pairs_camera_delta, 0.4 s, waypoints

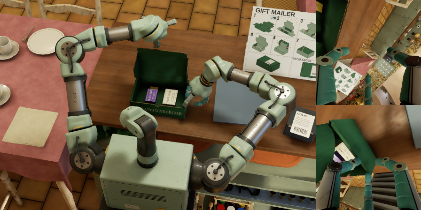R 136 -18 1871, -36 52 78, 30 85 -43, 40, tips 0 -29 147, 24 14 146, -25 13 147. L 7 -302 1754, 15 -17 97, -80 -60 2, 100, tips 0 58 147, 50 -29 147, -50 -29 147. Base. Camera 1555, -3 -61 -79

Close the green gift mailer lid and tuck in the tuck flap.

R: position x=-1 y=+7 z=+6 rotation rx=-0.1 ry=+0.6 rz=-0.5 grip=+7 thumb thumb_x=+0 thumb_y=-2 thumb_z=+1 index index_x=+0 index_y=+0 index_z=+0 middle middle_x=-4 middle_y=+8 middle_z=+3 | L: position x=-2 y=+8 z=+3 grip=-31 thumb thumb_x=+0 thumb_y=-14 thumb_z=+0 index index_x=-15 index_y=+9 index_z=+0 middle middle_x=+15 middle_y=+9 middle_z=+0 | base forward=+0 left=+0 turn_left=+0.0
